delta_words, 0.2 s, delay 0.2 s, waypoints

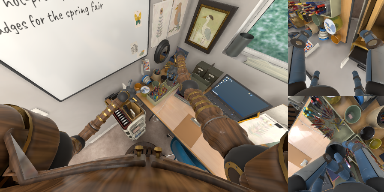R 306 812 747, -5 100 -5, 76 7 65, 0, tips 0 34 119, 42 0 187, 0 4 169, -43 -1 187. L -121 817 575, 14 71 69, 9 69 -72, 195, tips 0 110 179, 110 0 179, 0 -110 179, -110 0 179. Camera 1102, 0 85 53, 100 0 0

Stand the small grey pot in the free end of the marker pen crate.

R up 2 tipaway 0t500501502i492500498m500491494r508500498 L near 1 tipaway 0
